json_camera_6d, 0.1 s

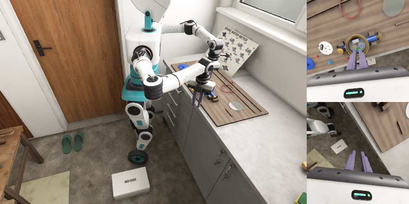R 249 12 1027, -1 74 67, 89 31 -33, 20. L 367 -148 1212, -2 74 67, 12 67 -73, 9. Base. Camera 1719, 2 -74 -67
{"right": {"position": [0.249, 0.012, 1.027], "rotation": [0.454, -0.595, 0.663, 0.891, 0.313, -0.329], "gripper": 0.020}, "left": {"position": [0.367, -0.148, 1.212], "rotation": [0.992, -0.069, 0.106, 0.125, 0.672, -0.730], "gripper": 0.009}, "base": [0.000, 0.000, 0.000]}

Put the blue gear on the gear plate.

{"right": {"position": [0.251, -0.008, 1.052], "rotation": [0.454, -0.595, 0.663, 0.891, 0.313, -0.329], "gripper": 0.020}, "left": {"position": [0.372, -0.186, 1.221], "rotation": [0.983, -0.107, 0.148, 0.181, 0.666, -0.724], "gripper": 0.044}, "base": [0.000, 0.000, -0.001]}
